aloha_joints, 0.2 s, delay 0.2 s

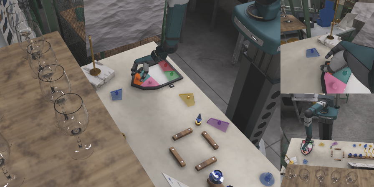R joints 18 70 106 -43 46, 600 -141 78, 42 32 -85, 60 -80 0, 17, tips 15 25 124, 15 69 125, 6 43 73. Torso joints 892. Camera 989 911 1151, -24 -64 -73, -93 37 -1
[0.319, 1.216, 1.852, -0.750, 0.800, 0.17, 0.015, 0.025, 0.124, 0.015, 0.069, 0.125, 0.006, 0.043, 0.073, 0.892]

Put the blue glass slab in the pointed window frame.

[0.268, 1.387, 1.519, -0.741, 1.033, 0.17, 0.015, 0.024, 0.124, 0.015, 0.069, 0.125, 0.006, 0.044, 0.074, 0.892]
